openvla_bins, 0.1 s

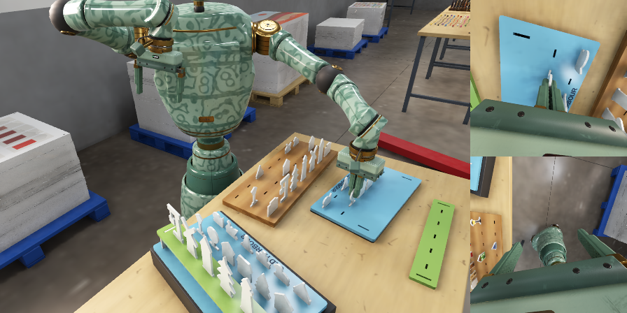R -214 -178 918, -13 86 49, -96 -23 15, 110. L 337 100 919, 3 85 52, -72 -34 60, 3. Base. Camera 627, -3 -86 -52

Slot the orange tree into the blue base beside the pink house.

128 128 128 128 128 128 255 128 128 129 128 128 128 51 128 128 128
